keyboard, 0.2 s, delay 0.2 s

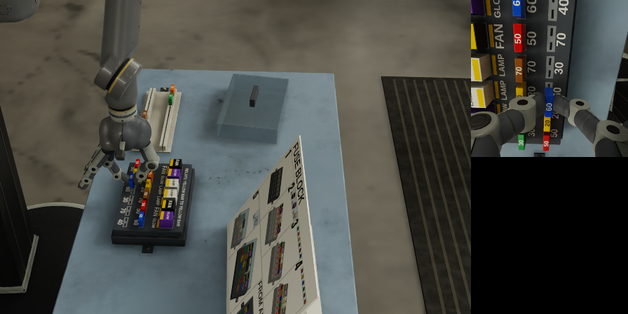R -243 1092 1244, 0 100 0, -100 0 5, 2, tips 0 -15 175, 30 105 172, 0 11 177, -30 103 173. Camera 2027, 0 64 77, 100 0 0

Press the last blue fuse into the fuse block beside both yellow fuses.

> a1 f3 x2
